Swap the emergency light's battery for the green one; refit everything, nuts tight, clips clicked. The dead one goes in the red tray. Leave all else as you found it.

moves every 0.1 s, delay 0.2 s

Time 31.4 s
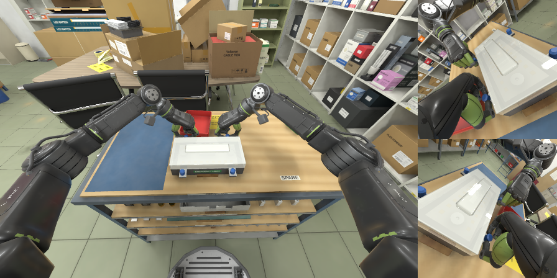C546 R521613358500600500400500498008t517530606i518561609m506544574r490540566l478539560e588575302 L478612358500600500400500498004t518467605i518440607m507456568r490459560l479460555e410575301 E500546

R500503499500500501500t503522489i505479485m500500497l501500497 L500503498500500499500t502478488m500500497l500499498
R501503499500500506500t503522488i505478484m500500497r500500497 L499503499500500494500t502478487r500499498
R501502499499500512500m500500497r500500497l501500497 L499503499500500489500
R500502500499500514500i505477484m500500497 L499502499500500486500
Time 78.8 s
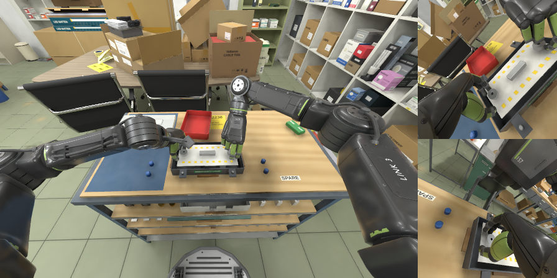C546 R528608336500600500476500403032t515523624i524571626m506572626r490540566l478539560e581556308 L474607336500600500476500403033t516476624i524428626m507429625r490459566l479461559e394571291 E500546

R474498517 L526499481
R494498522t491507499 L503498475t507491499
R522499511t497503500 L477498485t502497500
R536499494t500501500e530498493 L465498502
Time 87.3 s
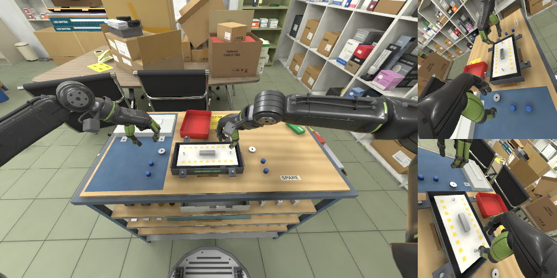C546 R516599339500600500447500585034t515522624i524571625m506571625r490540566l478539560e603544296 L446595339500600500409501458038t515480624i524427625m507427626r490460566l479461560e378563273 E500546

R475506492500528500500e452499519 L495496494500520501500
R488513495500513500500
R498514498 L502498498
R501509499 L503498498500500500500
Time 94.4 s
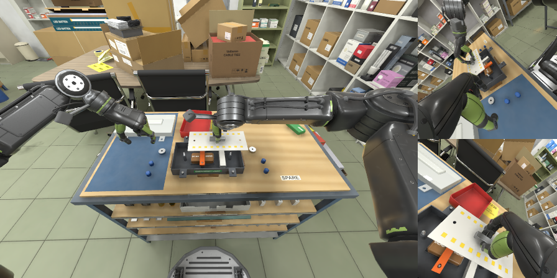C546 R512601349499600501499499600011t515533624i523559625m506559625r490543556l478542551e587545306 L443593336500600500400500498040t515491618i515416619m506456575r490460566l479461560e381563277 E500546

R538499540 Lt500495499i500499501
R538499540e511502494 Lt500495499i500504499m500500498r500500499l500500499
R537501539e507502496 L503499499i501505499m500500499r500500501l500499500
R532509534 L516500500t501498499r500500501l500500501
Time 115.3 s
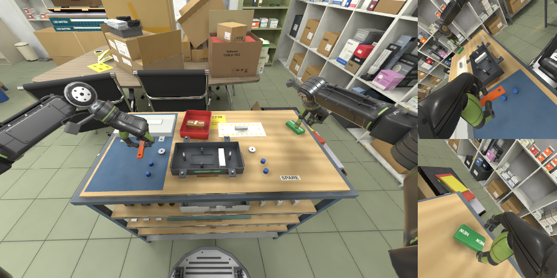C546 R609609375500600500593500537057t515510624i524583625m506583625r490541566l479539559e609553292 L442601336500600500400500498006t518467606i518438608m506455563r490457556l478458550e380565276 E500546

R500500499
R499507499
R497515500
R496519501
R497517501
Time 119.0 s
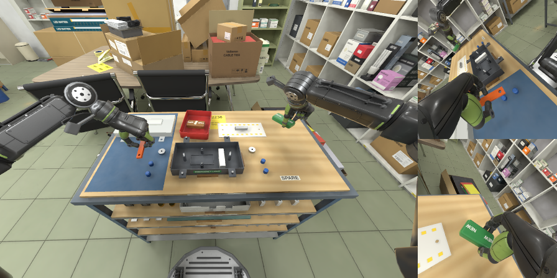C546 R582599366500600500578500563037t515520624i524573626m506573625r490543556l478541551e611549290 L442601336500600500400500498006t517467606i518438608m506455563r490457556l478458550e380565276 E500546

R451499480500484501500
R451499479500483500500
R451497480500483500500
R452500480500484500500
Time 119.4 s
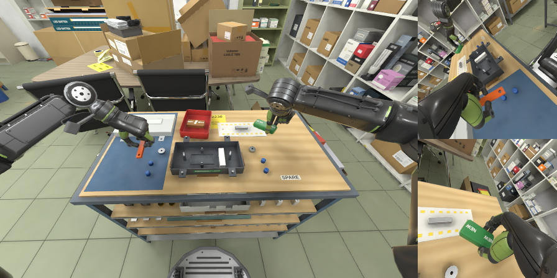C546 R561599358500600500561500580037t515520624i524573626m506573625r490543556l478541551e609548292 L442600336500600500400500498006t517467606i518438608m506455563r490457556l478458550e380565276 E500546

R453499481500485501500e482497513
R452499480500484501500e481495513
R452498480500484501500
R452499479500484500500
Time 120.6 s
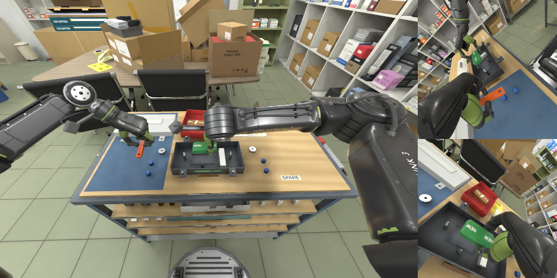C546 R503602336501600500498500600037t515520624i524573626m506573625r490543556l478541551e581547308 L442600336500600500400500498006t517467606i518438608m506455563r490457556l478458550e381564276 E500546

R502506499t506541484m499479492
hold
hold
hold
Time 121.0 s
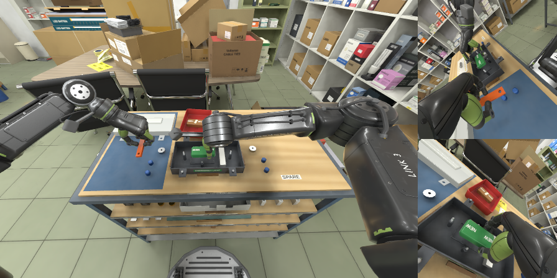C546 R502606336500600500498500600037t516520624i524573626m506573625r490543556l478541551e580551308 L442599336500600500400500498006t517467606i518438608m506455563r490457556l478458550e381565276 E500546

hold
hold
Lt501496498
hold
R502498499
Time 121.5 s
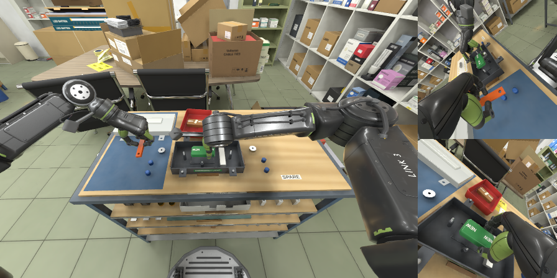C546 R503606336500600500498500600037t517520624i524573626m506572625r490543556l478541551e580551308 L442599336500600500400500498006t517467606i518438608m506455563r490457556l478458550e381565276 E500546

hold
hold
hold
R500508499496498499500 Le500496499
R499516499493496498500
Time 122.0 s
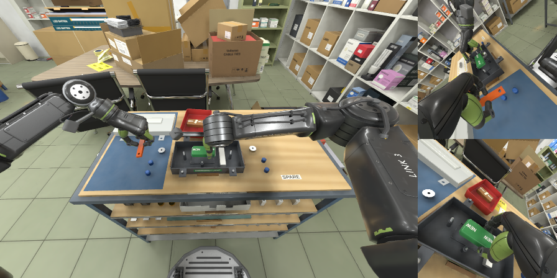C546 R503606336500600500498500600037t517520624i524573626m506572625r490543556l478541551e580551308 L442599336500600500400500498006t518467606i518438608m506455563r490457556l478458550e381565276 E500546

R499516499494497498500t503541483
R500512499497498499500
R499505500
R499502501
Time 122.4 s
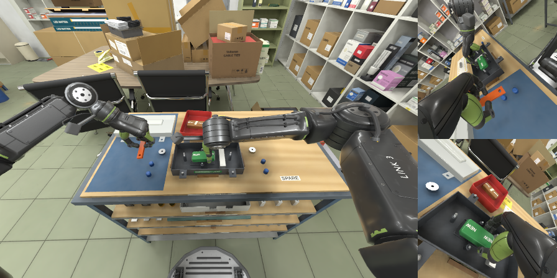C546 R502614335503600493494508600037t517520624i524573626m506572625r490543556l478541551e579554309 L442601336500600500400500498006t518467606i518438608m506455563r490457556l478458550e381566276 E500546

R498500502
R497499502
R497500502502500501500
R497501501504500502500
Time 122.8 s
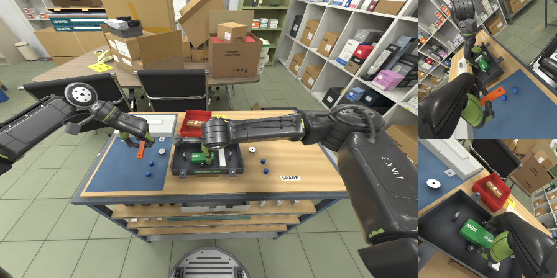C546 R502616336503600492493508599037t516520624i524573626m506572625r490543556l478541551e579556309 L442601336500600500400500498006t518467606i518438608m506455563r490457556l478458550e381565276 E500546

R498503500506500504500
R499504499507500505500
R499504499505500503500t504543484i498480494m500482493
R499503500503499501500
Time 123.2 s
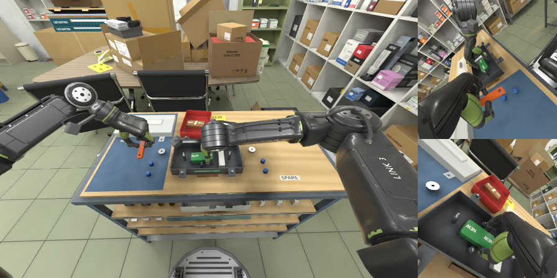C546 R501616337500600497494503600037t516518624i523571625m506571625r490543556l478541551e578557309 L442601336500600500400500498006t518467606i518438608m506455563r490457556l478458550e380566276 E500546

hold
hold
hold
R501500499499502499500t502534490i499485496m500487495
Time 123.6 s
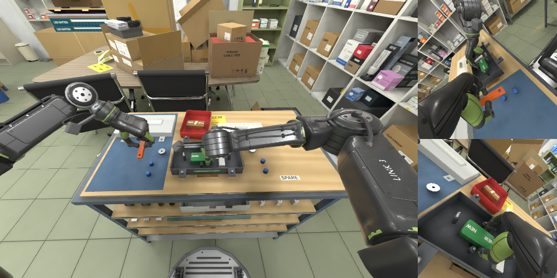C546 R500617337498600502494498600037t516518624i522571625m506571625r490543556l478541551e580558309 L442601337500600500400500498006t518467606i518438608m506455563r490457556l478458550e380566277 E500546

R502500497498503498500t501512498i500495499m500495499
R502500497498502498500t500499500i500501500m500501500
Rt500496500i499503500m500502500
Rt500495500i499504500m500504500
R501497498t500489500i500512500m500512500r500499502l500500503
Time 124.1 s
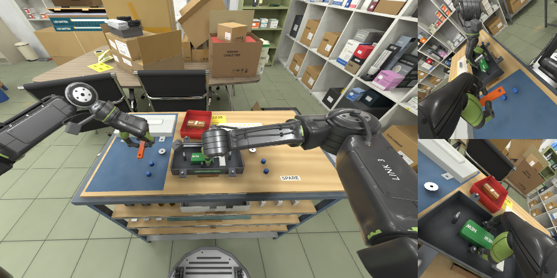C546 R501617336500600500497500600040t515518624i523573625m506572625r490543556l478541551e579558309 L442601336500600500400500498006t518467606i518438608m506455563r490457556l478458550e381566276 E500546

R501487498t500493500i501511500m500513500r500498506l500499503
R501475499t500497500i501506500m500507500r500499504l501498506e500483501
R502468501t500501500i501500500m500500499r500499503l500499504
R504467503t500509500i501495500m500494500r500499505l501499505
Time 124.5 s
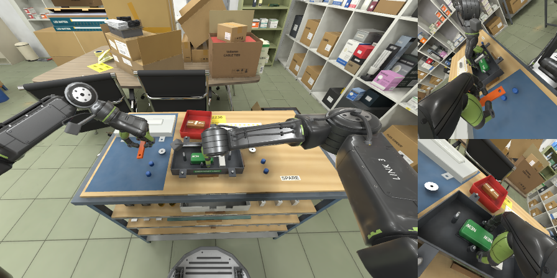C546 R501615336500600500497500600060t515509624i523584626m506583625r490541559l478541553e579557309 L442601336500600500400500498006t518467606i518438608m506455563r490457556l478458550e381565276 E500546

R513473513t500513500i501489500m500488500r500499505
R523483524i500488500m500488500 L503499499
R531492533t500503500i500499500m500499500 L515499500
R534498537t500507499i499497499m500497499r500501498l500500498 L528500500
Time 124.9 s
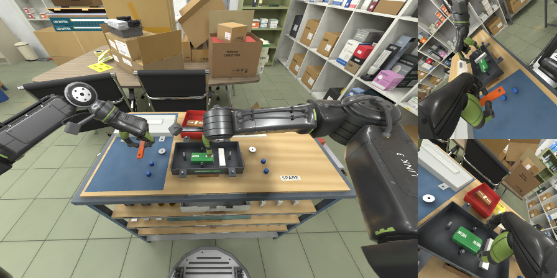C546 R504603339500600500497500600049t515516624i524580626m506579625r490540565l479539559e582549308 L442601336500600500400500498006t518467606i518438608m506455563r490457556l478458550e381565276 E500546

R535501539t500499500i500498500m500499500r500500501l500499500e520499491 L540500501
R535501539t500503500i500494500m500495500r500500499l500500499 L549500500
R535499538501501500500t500499500i500498500m500498500r500500501l500500501 L553500500
R534500537t500504500 L552501500e526502527
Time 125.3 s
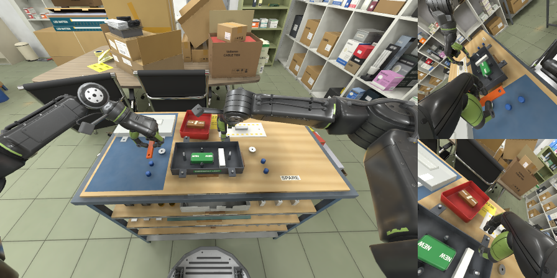C546 R517601354500600499497501600035t515523624i523573625m506573625r490540565l479539558e591549304 L453601337500600500400500498006t518467606i518438608m506455563r490457556l478458550e384567281 E500546

R535500538t500499500r500500501 L553501500500500500500e528500527
R533502537t500499500 L551501501
R527508529 L547503501
R518515519 L540506500
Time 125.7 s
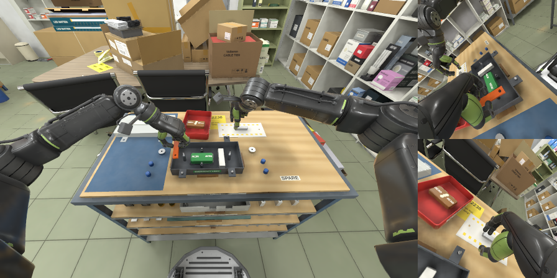C546 R532602371500600499497501600032t515524624i523571625m506571625r490540566l478539559e595550301 L475602337499600500400499498006t518467606i518438608m506455563r490457556l478458550e395568292 E500546

R509519509 L528510499
R502518502 L517513499
R499512499 L508510499
R499505499 L503504499
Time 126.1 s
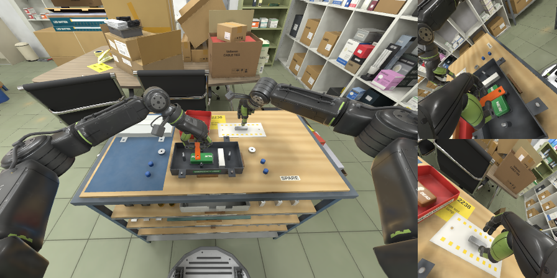C546 R540608381500600499497501600034t515522624i523571625m506571625r490540566l478539559e595554301 L492605337499600500400499498006t518467606i518438608m506455563r490457556l478458550e406570300 E500546

hold
hold
hold
hold
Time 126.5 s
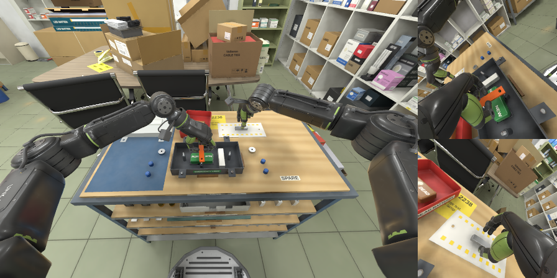C546 R540612381500600500497500600034t515522624i523571625m506571625r490540566l478539559e595556301 L495608337499600500400499498006t518467606i518438608m506455563r490457556l478458550e408572300 E500546

L499499499
R498498498 L498499499
hold
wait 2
R501506499 L500505499492502501500
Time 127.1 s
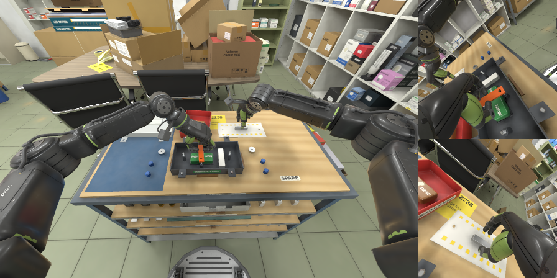C546 R540611380500600500497500600034t515522624i523571625m506571625r490540566l478539559e595556301 L494608337500600500400500498006t518467606i518438608m506455563r490457556l478458550e407572300 E500546

R501512499 L500512499486504502500
R502516499500501500500 L501513499489503501500
R502514499t500504500i500496500m500496500 L500510499495501501500
R501508498e499502500 L499506499
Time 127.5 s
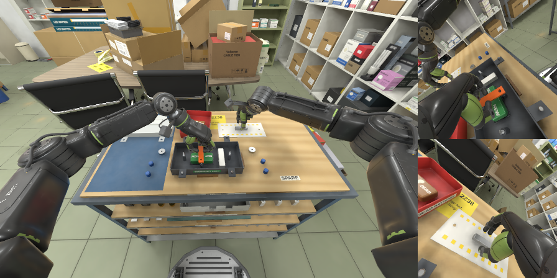C546 R540614381500600500497500600034t515522624i523571625m506571625r490540566l478539559e595557302 L494611337498599490400498501006t518467606i518438608m506455563r490457556l478458550e411573302 E500546

Rt500504500i500496500m500496500e499498501 L500502499
Rt500504500i500496500m500496500 L499501499
Ri500496500m500496500
Rt500503500i500496500m500496500 L498498498
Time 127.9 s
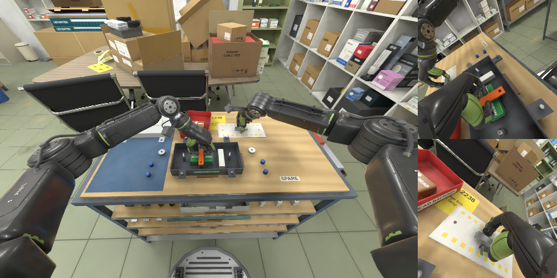C546 R541618380500600500498500600026t515526624i523567625m506567625r490540566l478539559e595559301 L494614337497599485400497502006t518467606i518438608m506455563r490457556l478458550e412574302 E500546

Rt500503500i500495500m500496500 L499499497
Rt500504500i500495500m500496500 L501500497
Ri500495500m500496500 L502500498e502498501
Rt500504500i500497500m500496500 L502500499e503497502
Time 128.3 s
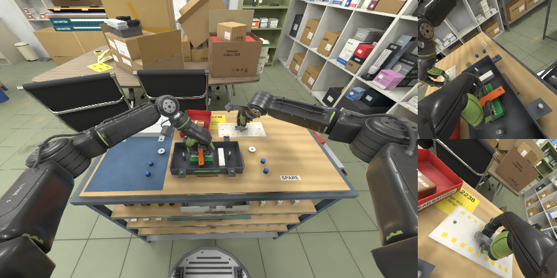C546 R541618380500600500498500600018t515529624i523562625m506563625r490540566l478539559e595558301 L494614337497599485400497502006t518467606i518438608m506455563r490457556l478458550e412574302 E500546

Rt500501500i500499500m499500500 L501500500
Rt500505499i500497499m500499499r500500499l500500499 L499502500
Rt500508497i499496498m500497498r500500497l501500497 L498503499
hold
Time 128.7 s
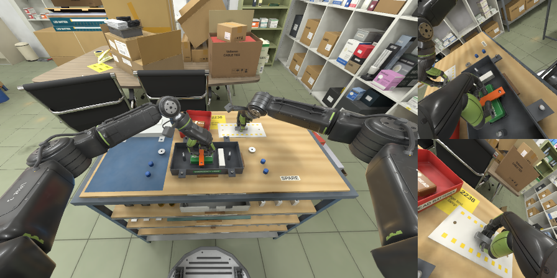C546 R541618380500600500498500600013t515531625i524560626m506560625r490540566l478539559e595558301 L494615337497599485400497502006t518467606i518438608m506455563r490457556l478458550e412574302 E500546

Rt500508498i499494499m500495499r500500497l501501497
Ri499494499r500500497l501501497 Lt501496499
hold
Rm500497498r500500497l500500498
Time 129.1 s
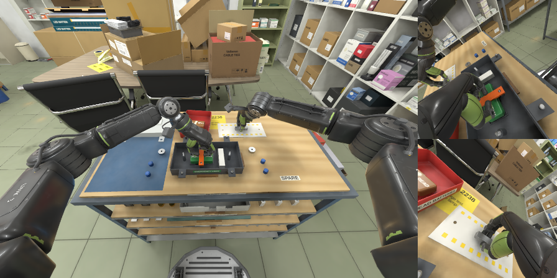C546 R541618380500600500498500600012t515532624i523559625m506560625r490540563l479539556e595558301 L494615337497599485400497502006t518467605i518438608m506455563r490457556l478458550e412574302 E500546

hold
Rt501511497m499496498r500501497l500500498 Lt501497499i501504498
Rt502517495i499492497m499493498l500501498 Lt500499500i500501500
Rt502517494m499493497 Lt500501500i500499500
Rt502518494i499491497m500492497r499501499 Lt500504500i500497500
Rr499501499l500501499 Lt499506500i499495500
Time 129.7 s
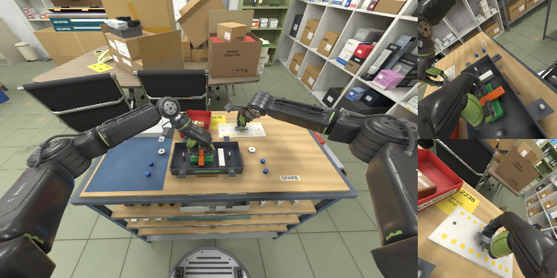C546 R541618380500600500498500600011t515532624i523558626m506559625r490541558l479540552e595558301 L494615337497599485400497502006t518467605i518438608m506455563r490457556l478458550e412574302 E500546

Lt499507502i499492500m500501505r500502503l500502504
Lt499505501i499495500m500501506r500502506l500501503
Rr500501499 Lm500500506r500501504l501502506
L500497499m500500506r500500502l500501503
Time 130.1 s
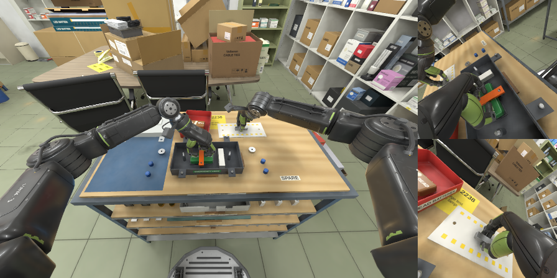C546 R541618380500600500498500600011t515533624i524558626m507559625r490542557l478542551e595558301 L494616337497599485400497502014t517473606i517433608m506455564r490458557l478459551e412575302 E500546

L500487499m500500505r500500502
L499476499m500501504l500500502
L498470499r500500502
R500498499 L494470499500499500500m500500501r500500502
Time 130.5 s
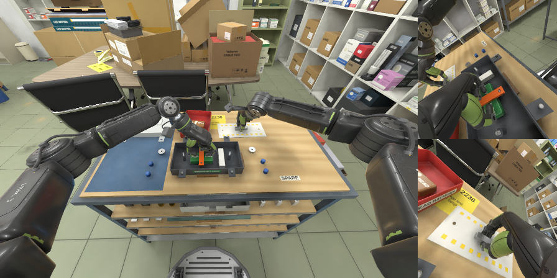C546 R541618380500600500498500600011t515533624i524558626m507559625r490542556l478542551e595558301 L494614337497599485400497502018t517476606i517430608m506456572r490459561l478461556e412574302 E500546

R500493499 L479475498501489500500r500500502l501500502
R500487499 L462482497503477501500r500500502
R498479498 L451488496504470502500e450488467
R498472498 L446491496504468502500r500501501e452487462
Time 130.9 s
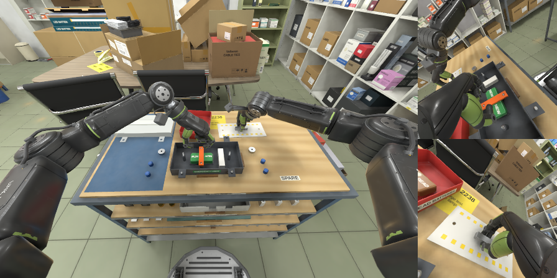C546 R541617380500600500498500600011t515533624i524558626m507559625r490542556l478542551e595558301 L490602337498599486400497495017t517476606i517430608m506457574r490459564l478461558e407569301 E500546

R499468498 L445492496504467502500e457488459
R498470496 L446492496504467502500e462489457
R491475488 L447492497504468502500
R482480479 L449492497504469502500
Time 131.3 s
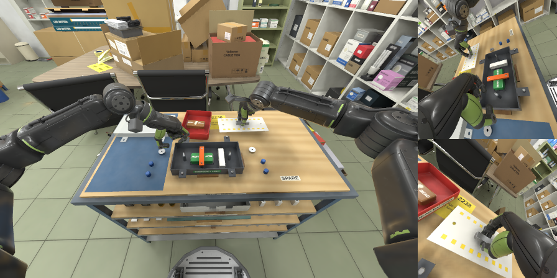C546 R541607380500600500498500600011t515533624i524558626m507559625r490542556l478542551e596553301 L468598336501600492413496450018t517476606i517430608m506456574r490460566l479461559e387564285 E500546

R473488470t503517494i498490496 L458494497503474502500
R467495464 L469495497503481501500
R465499461 L483497498502489501500
R466500462e486495507
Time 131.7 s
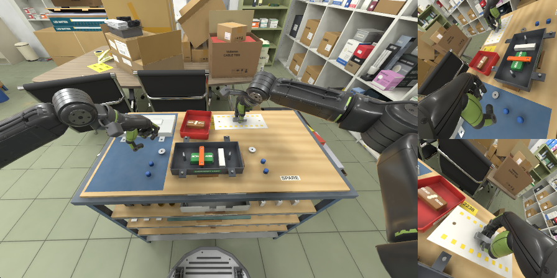C546 R533599372500600500498500600011t515533624i524558626m507559625r490542556l478542551e596549301 L446595335501600498444499417018t517476606i517430608m506456574r490460566l479461559e375560268 E500546

R466500462
R466499461
R466498460
R467498462500501500500
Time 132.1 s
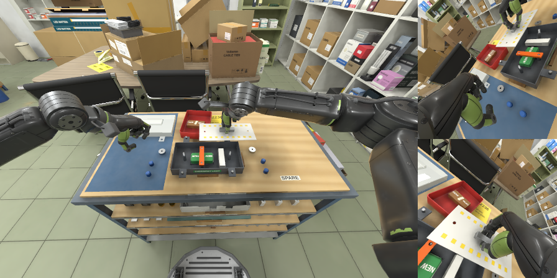C546 R518599356500600500498500600011t516533624i524558625m507559625r490542556l478542551e591548304 L442595335500600500452500412018t517476606i517430608m506456574r490460566l479461559e373559264 E500546

R471500466e474497509
R477502474e478498507
R487506485e488501504
R495510493
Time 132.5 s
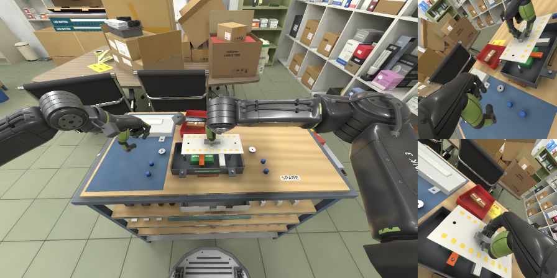C546 R504599341500600501499499600011t516533624i524558625m507559625r490542556l478542551e581547308 L442595335500600500452500412018t517476606i517430608m506456574r490460566l479461559e374559264 E500546

R501508498
R501502499
hold
hold
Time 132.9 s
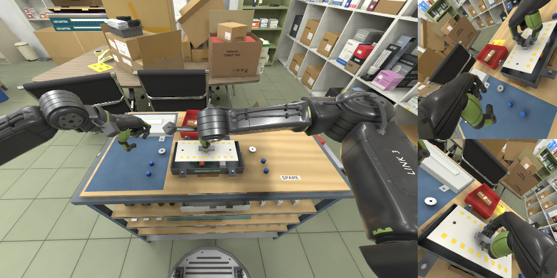C546 R500603337500600500499500600011t516533624i524558625m507559625r490542556l478542551e577548309 L442594335500600500452500412018t517476606i517430608m506456574r490460566l479461559e374559265 E500546

R501499499
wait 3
R502499499 L502499499
hold
L502499499
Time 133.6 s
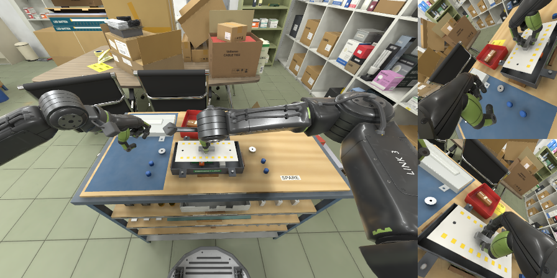C546 R500603337500600500499500600011t516533624i524558625m507559625r490542556l478542551e577548309 L442594335500600500452500412018t517476606i517430608m506456574r490460566l479461559e374559265 E500546

R502498499
hold
R501498499
Lt500501501i500499502m500500501
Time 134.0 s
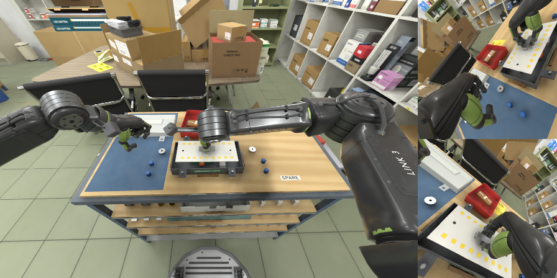C546 R500603337500600500499500600011t516533624i524558625m507559625r490542556l478542551e578549309 L442595335500600500452500412018t517476606i517430608m506456574r490460566l479461559e374559265 E500546

Rt503517495m499491496 Lt501506509i500492510m499499512
Lt500518517i501479517m499488533
Lt500529515i505470513m499459546
Lt500528507i506478505m501445536
Lt498519500i504490500m501456518
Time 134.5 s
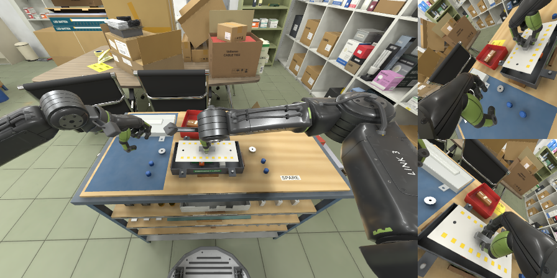C546 R500603337500600500499500600011t516532624i524558625m506558625r490542556l478542551e578548309 L443595335500600500452500412030t518483616i516420620m505455589r490460566l479461559e374559265 E500546

Li503495499m501472503
hold
hold
hold
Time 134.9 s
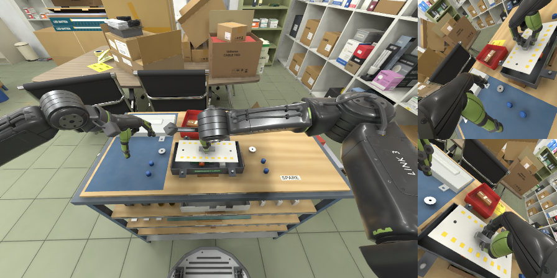C546 R500603337500600500499500600011t516532624i524558625m506558625r490542556l478542551e578548309 L442594335500600500452500412096t516511623i522396625m506400626r490460566l479461559e374559265 E500546

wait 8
Rt502518494i498491497m499493496
hold
hold
hold
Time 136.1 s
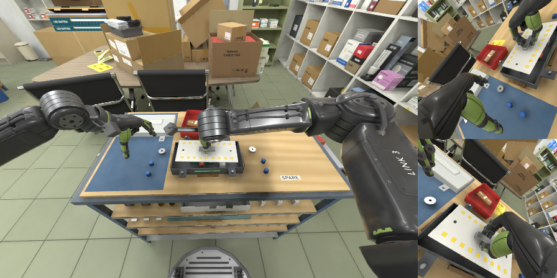C546 R500603337500600500499500600011t516532624i524558626m506558625r490542556l478542551e578548309 L442594335500600500452500412096t515512623i524394624m506394625r490460566l479461559e374559265 E500546

hold
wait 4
Rt501518494m500493497
hold
hold
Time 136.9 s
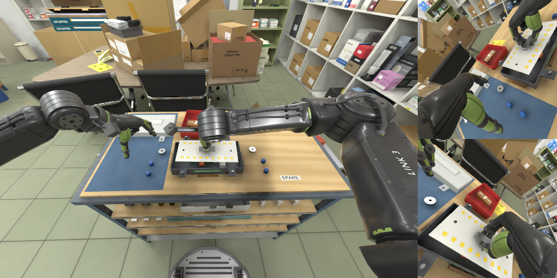C546 R500603337500600500499500600011t516532624i524558626m506558625r490542556l478542551e578548309 L442594335500600500452500412096t515512623i524394624m506394625r490460566l479461559e374559265 E500546

hold
hold
hold
R501501499499498500500 L507508505500496500500t500483502i500513501m500511500
R501504500499497499500 L513519511500491500500t500482502i500514501m500512500
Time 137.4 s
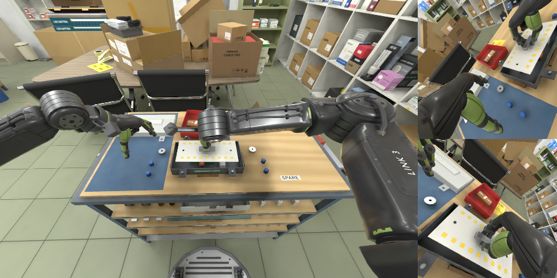C546 R500603337500600500499500600011t516532624i524558626m506558625r490542556l478542551e578548309 L442594335500600500452500412096t515512623i524394624m506394625r490460566l479461559e374559265 E500546

R502504501 L519529516499487500500t500484501i500512500m500512500
R502501501500499500500 L522532519500486500500t500489500i500510500m500512500
R501499500 L520529516500487501500t500487500i500512500m500512500e518514526
R500499498 L514520511501490501500t500492500i500512500m500512500e514510518
